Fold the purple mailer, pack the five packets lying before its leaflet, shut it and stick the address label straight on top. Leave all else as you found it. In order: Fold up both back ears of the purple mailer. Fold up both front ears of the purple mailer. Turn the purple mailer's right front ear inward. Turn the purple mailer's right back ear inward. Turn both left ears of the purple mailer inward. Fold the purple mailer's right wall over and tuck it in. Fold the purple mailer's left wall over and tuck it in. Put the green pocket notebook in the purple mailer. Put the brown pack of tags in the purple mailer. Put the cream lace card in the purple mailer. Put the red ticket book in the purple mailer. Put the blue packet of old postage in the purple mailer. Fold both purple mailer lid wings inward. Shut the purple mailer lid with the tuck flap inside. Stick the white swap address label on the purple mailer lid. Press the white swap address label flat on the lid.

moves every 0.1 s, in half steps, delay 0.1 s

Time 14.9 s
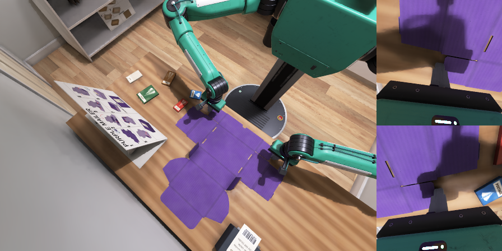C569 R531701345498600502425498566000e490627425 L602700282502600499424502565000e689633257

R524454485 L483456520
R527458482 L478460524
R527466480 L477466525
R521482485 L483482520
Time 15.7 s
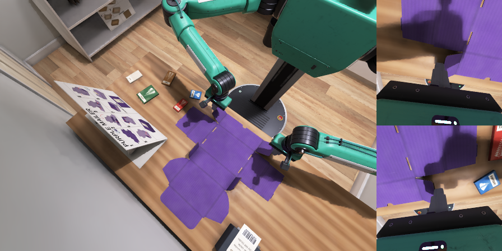C569 R535690341499600501424498565000e490621421 L599689285501600499424501565000e685629256

R480512522492498491500 L525512484508500509500
R474522528492500491500 L532524478508500509500e552506506
R480534522494500492500 L525534484506500508500
R489546512495500494500 L512544492505500506500
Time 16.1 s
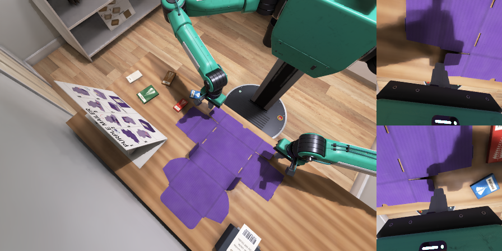C569 R531694345504600497424505565000e489623429 L603693281496600503424495565000e694630257

R502546499496500495500 L498544501
R515528487 L485528513501500502500
R526506481 L477506522
R524482482497500500500 L480482520501500502500
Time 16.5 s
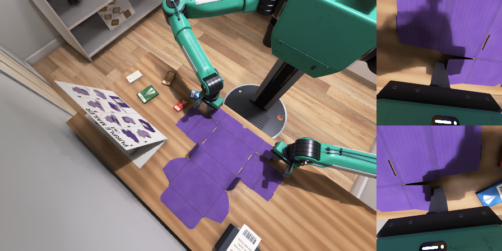C569 R532702344507600495424509565000e489627431 L602701282494600506424491565000e695634258

R521466485495500497500 L481466518502500506500
R527460482494500492500 L477462522505500509500
R533462477491500489500e501488486 L472464526509500511500
R538470470491500489500 L465468533510500512500
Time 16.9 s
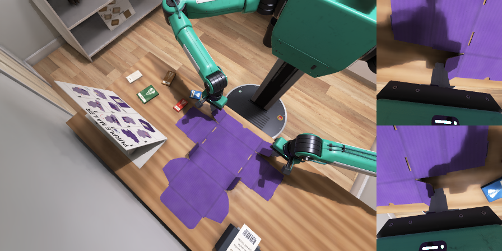C569 R536694341510599492425513565000e489626429 L598694286490599508425487565000e693633257

R541474468491500489500 L460474536509500511500
R542480467 L460480539505500506500e461498497
R542488467 L461488538
R541502465 L460502536
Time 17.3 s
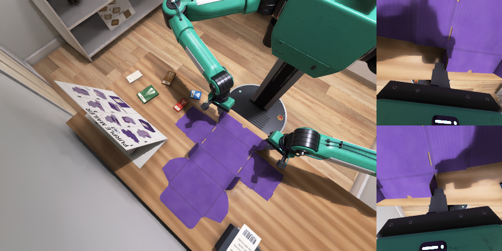C569 R544690334516598487426520564000e490625424 L590689293485598513426480564000e687632257

R540516466 L462516535
R536528472500500503500 L466528531499500498500
R530534477502500506500 L474534525496500495500
R520540486505500506500 L483542517492500494500
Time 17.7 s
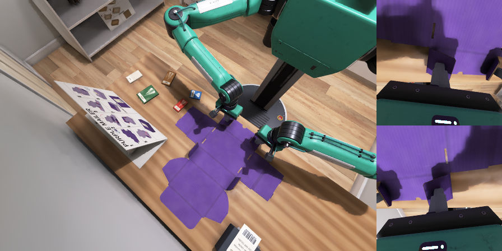C569 R552694327514598487426519564000e492627412 L582693300486598513425481564000e676635258

R509538495506500508500 L492538509492500494500
R500502503505500506500 L504502502495500494500
R491460511504500505500e496470501 L513460491496500495500
R469438529505500506500 L533438474495500494500
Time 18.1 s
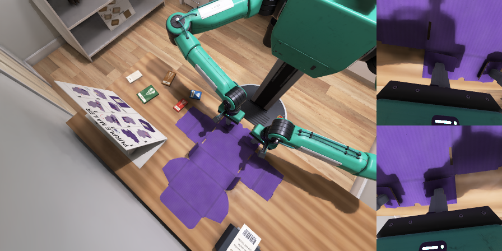C569 R553697326510599492425513565000e494630406 L580697301490599508425487564000e670637259

R451442547508500509500 L549440453492500491500e539450488
R455462552508500509500 L531454432490500488500e522458492
R471484546508500509500 L495470423490500488540e492468496
R489502543506500508500 L450488438492500491540e449488504
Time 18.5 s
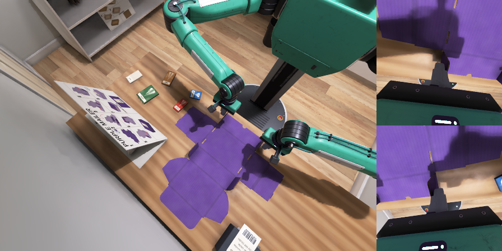C569 R545687335504600496424505565000e491621413 L587686289497600502424496565000e676628257

R504508541505500506500 L419498464496500495540e423498511
R518510540 L406510501499500498540e408510518
R527512538 L406520528498500501540e403516525
R531514534 L416532537498500501536e411522528
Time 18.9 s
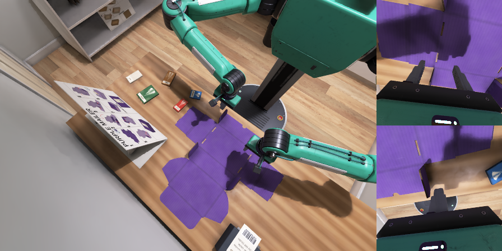C569 R546690343500600499424500565000e490620417 L570687284501600500424500565075e662627259

R533514527 L433540533e427526528
R531514515 L460550521e454526520
R525512502 L485552510
R520510493 L500546503
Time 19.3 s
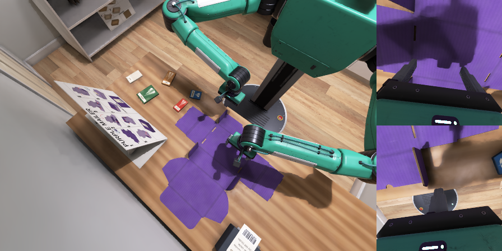C569 R552693348500600499424500565000e490623417 L558696289501600500424501565100e647631264

R518508487 L503534500
R515508484 L501528502
R513508484 L501530502
R507506489 L503532500
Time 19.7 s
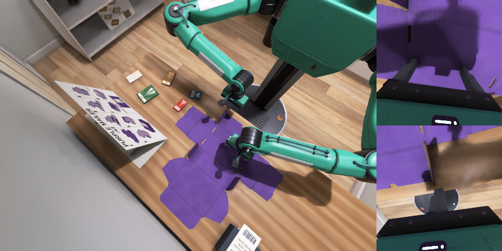C569 R556695345500600499424500565000e492624413 L558701289499600500424500565100e646635265

hold
hold
hold
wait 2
R497500497
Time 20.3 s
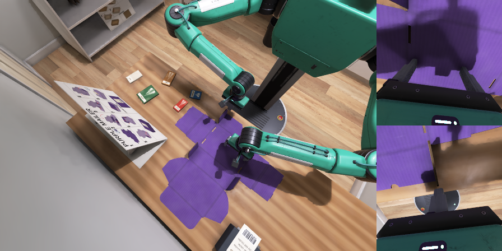C569 R556695344500600499424500565000e492625411 L558701289499600500424500565100e646635265

hold
hold
hold
R488482489
R478464477
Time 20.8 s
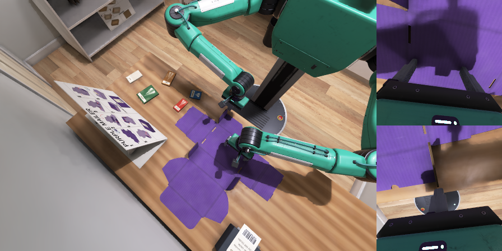C569 R556696344500600499424500565000e492625411 L558701289499600500424500565100e646635265

R474452472
R474452470
R468456462
R461464454
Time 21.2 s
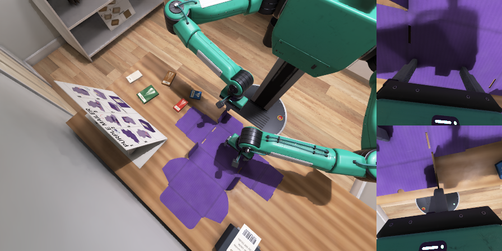C569 R552687339501600500424501565000e492620411 L558701289499600500424500565100e646635265

R457476450
R457486450
R459498448
R460506450e508494475
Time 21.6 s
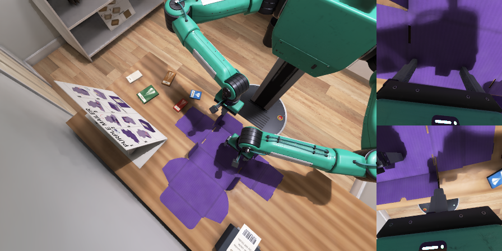C569 R544680330501600500424501565000e493617408 L558701289499600500424500565100e646635265

R465516456e507498478
R467516458e507504478
R454494452501500502500e508498475
R441470443
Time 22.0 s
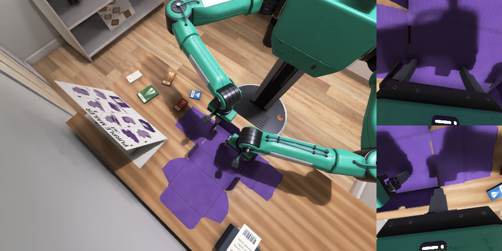C569 R536682320500600500424500565000e494617403 L558701289499600500424500565100e646635265

R436472431
R434490425
R431498422
R431500422
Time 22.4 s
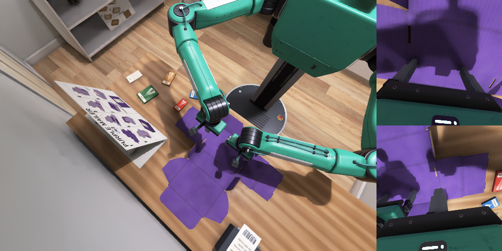C569 R523677306500600501424500565000e497616396 L558701289499600500424500565100e646635265

R431500422
R433502421
R434510422
R440520430
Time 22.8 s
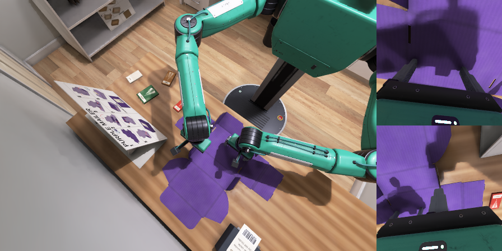C569 R509677290501600501424500565000e504617383 L558701289499600500424500565100e646635265

R462542456
R484562482
R495574497
R497568500
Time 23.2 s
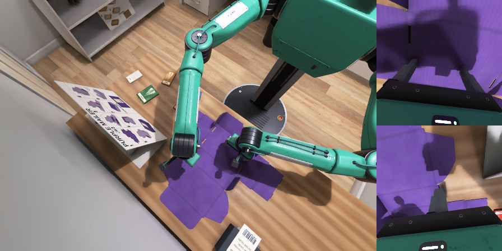C569 R501686280501600501424500565000e513622372 L558701289499600500424500565100e646635265

R500544500
R501516502498500501500
hold
hold
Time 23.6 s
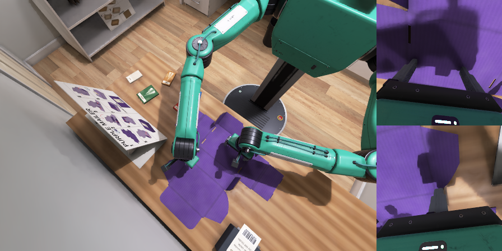C569 R500695280500600500424500565000e513627371 L558701289499600500424500565100e646635265

R499500498
hold
R504490505498500501500
R513474515497500503500
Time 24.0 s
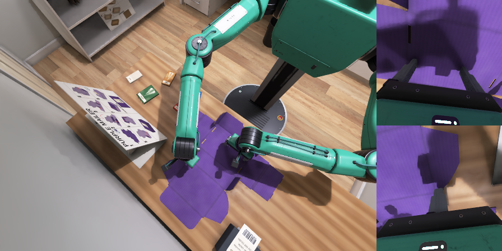C569 R500695280500600500424500565000e513627372 L558701289499600500424500565100e646635265

R521460524494500505500
R525454529489500509500
R531456534488500510500
R538462541488500510500
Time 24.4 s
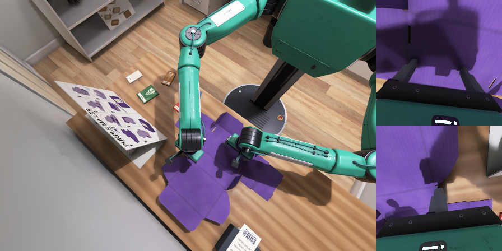C569 R504687284495600494424500565000e506621380 L558701289499600500424500565100e646635265

R542472546486500512500
R544484549488500510500
R544496546488498510500
R543504545488498510500
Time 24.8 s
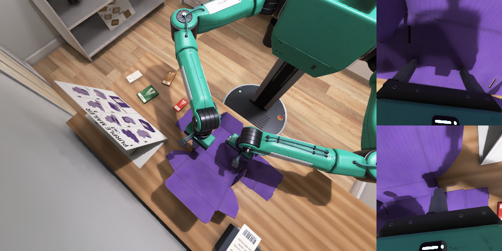C569 R511680293485597483424500566000e499616393 L558701289499600500424500565100e646635265

R541512542489500509500e486494533
R537518537489500509500
R528526526492500506500
R514534514497500503500
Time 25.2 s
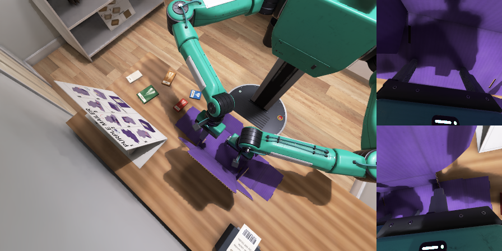C569 R520680301477594473424500565000e495615401 L558701289499600500424500565100e646635265

R503532503
R496528498
hold
R492524494500500500500 L503532503
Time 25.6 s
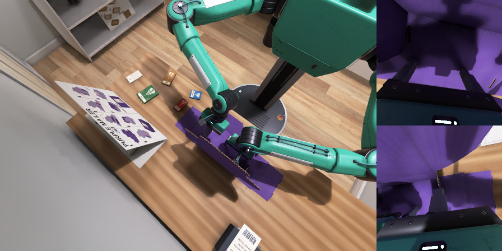C569 R523682304476593471424500565000e495616402 L558701289499600499424500565100e646635265

hold
hold
R496520501510500494500
R500518506520500483500
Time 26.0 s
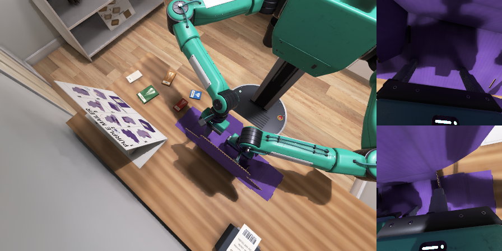C569 R523683304476593472424500565000e495616402 L558701289499600499424500565100e646635265

R502516506524500479500
R502514506523500481500
R501512502514500488500
hold
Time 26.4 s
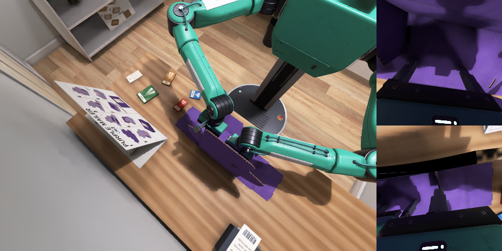C569 R524684305489599487424500565000e496616399 L558701289499600500424500565100e646635265

hold
R496512498 L500496500502502499486
R496514498 L499462498500502500500
R496514498 L503440495489500509500
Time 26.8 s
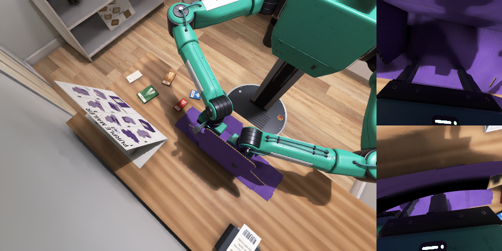C569 R523684305489599488424500565000e496616399 L558700289500600500424500565085e646635265

L513436494477500519500e530458483
L521444490473500523500e537460482
L524454485473500523475e543468482
L530466483474500522500
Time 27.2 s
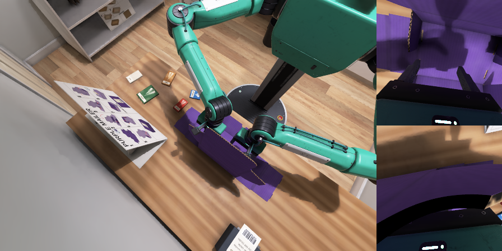C569 R523684305489599487424500565000e496616399 L560687287486598484424500565076e652627261

L534472481474500522479
R501512502 L538478480473500523500
L541482481473500523500
L543494482474500522500
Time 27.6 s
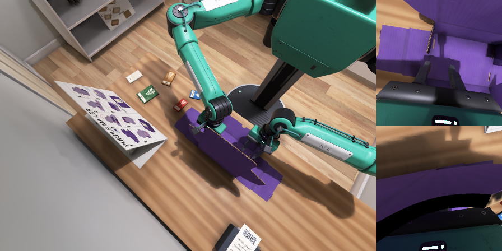C569 R523684305489599487424500565000e496616399 L568681283470589465424500565044e663624258

L541510486476500521500
L531534497480500517500
L519556507488500510500e513536502
L513568512492500506500e502542506
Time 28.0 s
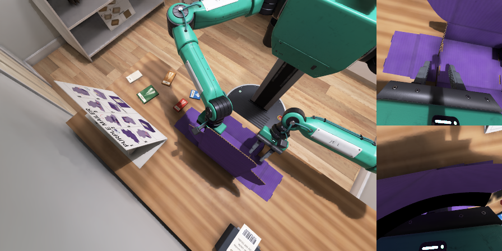C569 R523684305489599487424500565000e496616399 L575685281459577452424500565044e674627257

L508562509494500505500e500538506
L492532491e497518503
L474500472e492496499
L465488462e489488499
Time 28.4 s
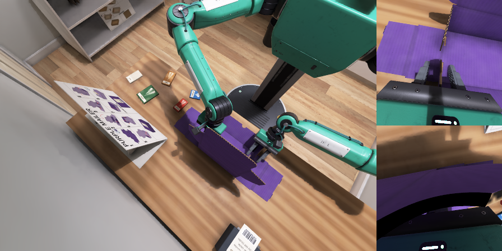C569 R523684305489599487424500565000e496616399 L575695280456574449424500565044e674634258

L464494460e489492499
R500508500 L465502462e486500502
R499502498 L466510466e486504502
R499500498 L471514475e486504502
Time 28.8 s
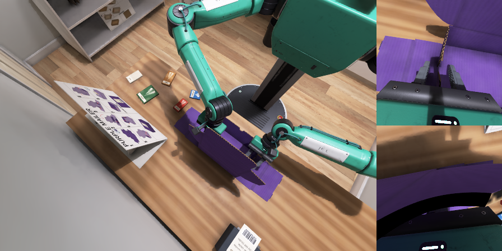C569 R523684305489599488424500565000e496616399 L568693272457575450424500565044e671632258

R497498497 L480514483498500501460e487508503
L491512492498500501460e490508503
L497512500498500501460
L500512503
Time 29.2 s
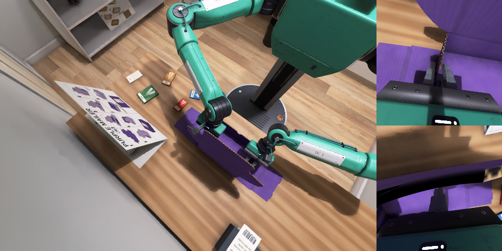C569 R523683304489599488424500565000e496616398 L564695269456575450424500565019e669632258

L503514503
hold
hold
R501478502
R501458504500500500500
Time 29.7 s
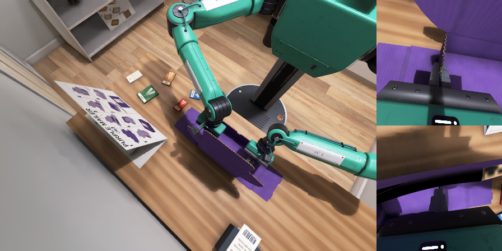C569 R523683304489599488424500565000e496616398 L564695269457575450425500566003e669632258

R497466524491500508500
R495488546480500517500
R492500559476500521500
R494500561474500522500
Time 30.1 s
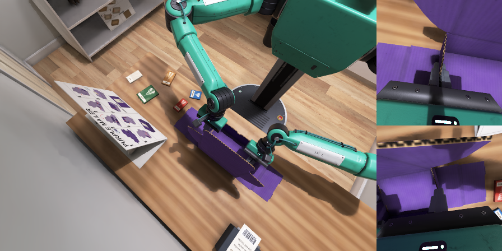C569 R522678309483597481424500565000e493613405 L564695269457575450424500566003e669632258

R496506566476498521500
R501514575479498518500
R505526583483500514500 L503514500498500504500
R509534584488500510500 L503514500501500507500
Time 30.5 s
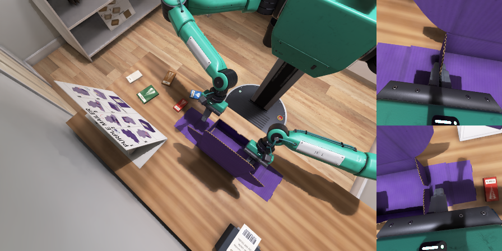C569 R521679324469588464424500565000e489615422 L564695269457575450424500566003e669632258

R510536583489500509500 L504514502502498509500
R509538582489500509500 L504514502502498509500
R503540571491500508500 L504514502502500509500
R496542554492500506500 L504514502502500509500
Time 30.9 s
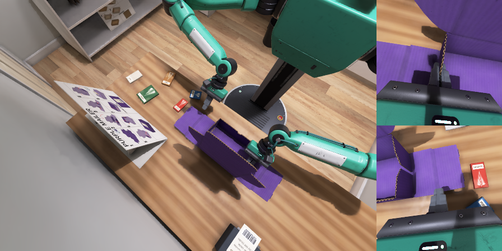C569 R522687342463582456424500564000e488621439 L564695269454575452424496565003e671633258

R485540526497500505500e505518525 L504514502504500507500
R480536501e500508506 L504514502504500507500
R485520492
R496508495
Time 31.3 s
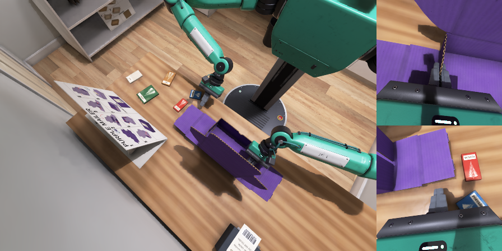C569 R519695348460579453424500564000e489625447 L564695268452575454425491565003e673633258

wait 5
R503498500
hold
hold
hold
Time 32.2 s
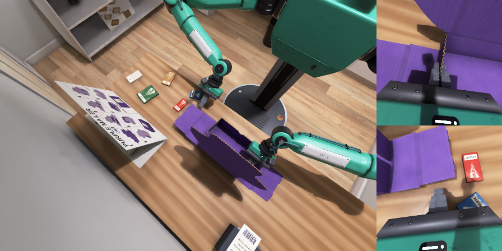C569 R519696348460579453424500565000e489625446 L564695268451575455425490565003e674634258

R483502480
R466502463
R473494471 L503514503496500501500
R488480489 L503514503493500498500
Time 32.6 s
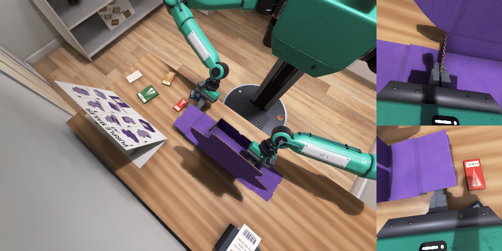C569 R514697343460579453424500565000e489625444 L564695268452575454424490564003e674634258

R496470493 L501514504492502496500
R501464492 L501514504492504494500
R507464486 L500514506492504494500
R510462484499500498515 L501514504492504494500
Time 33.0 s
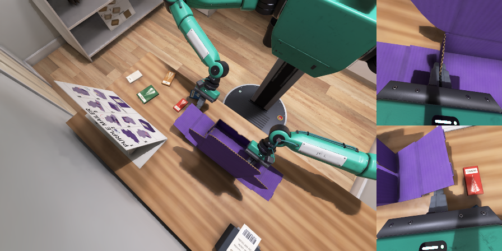C569 R514691341460579453424500564000e489623444 L564695268455575451423496564003e671633258

R514454480495500494500 L501514504492504496500
R517448477489500491535
R522450473487500488500e499482498
R525456468487500485520e499486493
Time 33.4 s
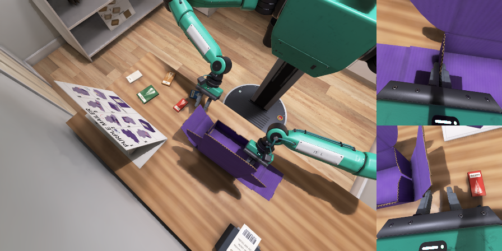C569 R517682337464579450424507564035e489619443 L564695268458575449423500564003e668633258

R527466464486500483500e500492487
R527478464484502482521
R525490468484500482500
R521496469483500483510
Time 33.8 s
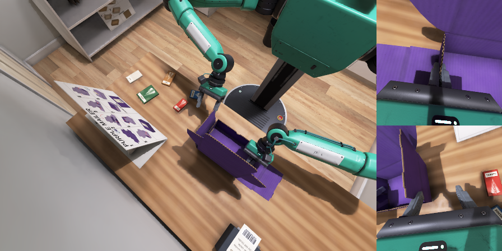C569 R523676330474577442426523563075e488618441 L564695269457575450423499564003e669633258

R520502468483500483500
R524506464484500482500 L501514504497504500500
R526506462488500486500
R527506461492500491500
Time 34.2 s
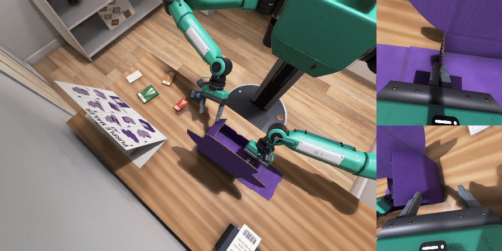C569 R527677324484573434429538560084e488621440 L564695269457575450423499564003e669633258

R524508461
R520512465499502498496
R515514469
R512514471498500501478
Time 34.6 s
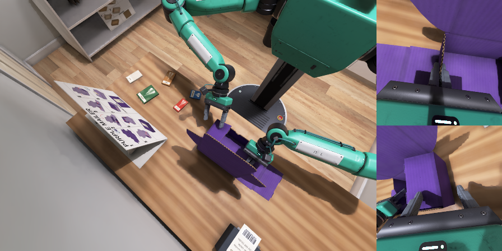C569 R531679316486572432431542559080e489625432 L564695269458575449423500564003e668633258

R514512470
R512512471501500502497
R508514475506500508500e507494452
R501518483513500515500
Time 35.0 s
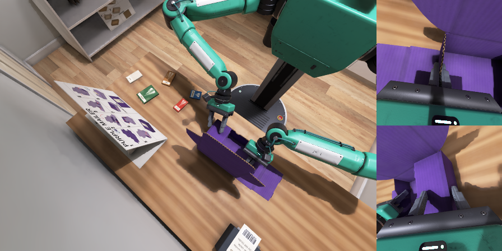C569 R533681311485572432431541559057e490627425 L564695269458575449423500564003e668633258

R499522483516500518500
R497528484518500519494
R495530485523498517500
R497532487526496512494
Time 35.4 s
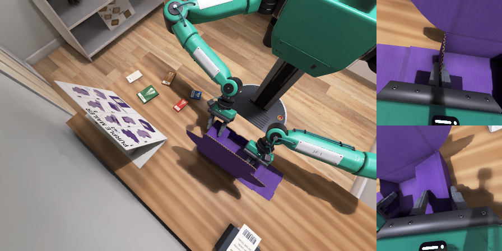C569 R532685308474577442426523564052e491624415 L564695268459575449423501563003e668633258

R495534491529496507500
R495540494531496503488
R492546496531498497500
R494546500530498493490
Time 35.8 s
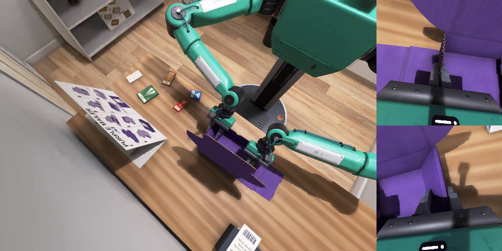C569 R530691307471587460424505565038e494621405 L564695268458575449423500563003e668633258

R487542509530498485500
R483536514529500478500
R485526516523502481500
R490520513518502487470
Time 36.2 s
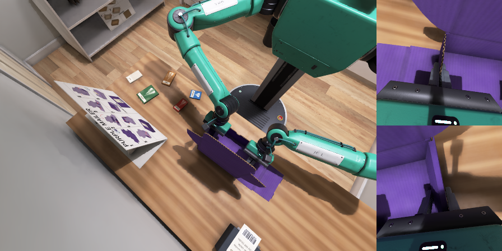C569 R529697308483596478423501564030e495621401 L564695268458575449423500564003e668633258

R490518513512500495500 L501514504
R492518512508500501500
hold
hold
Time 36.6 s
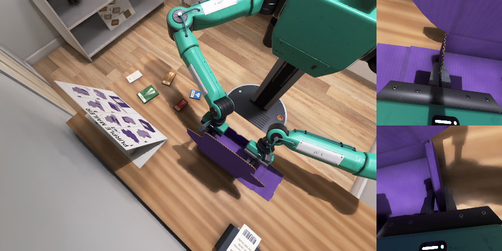C569 R529697309489597481423504564022e495622401 L564695268458575449423500564003e668633258

hold
hold
hold
R502516493504498502515
